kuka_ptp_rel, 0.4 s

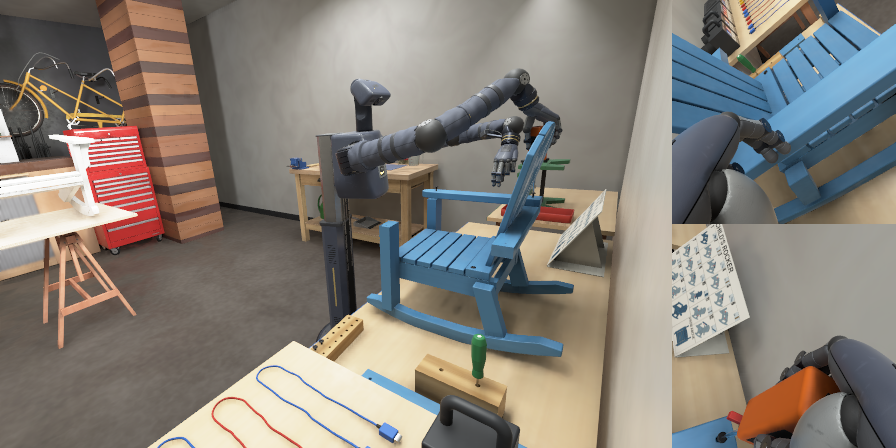R joints 103 25 -73 64 85 -79 9, 673 -120 540, 0 0 -100, 87 50 0, 37, tips 19 20 124, 21 71 125, 4 73 125, -13 64 122, -28 67 109. L joints 95 17 -86 62 124 -78 -60, 577 0 399, 0 0 -100, 25 97 0, 73, tips 15 -3 125, 24 -91 126, 7 -91 126, -10 -40 65, -21 -39 60. Torso joints 721. Base. Camera 494 -1383 664, -39 87 -30, 92 38 -7

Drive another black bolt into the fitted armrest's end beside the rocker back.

R: PTP_REL {A1 -0.11, A2 0.01, A3 -0.01, A4 0.03, A5 -0.06, A6 0.10, A7 0.00}
R: GRIP(22.0)
L: GRIP(73.7)
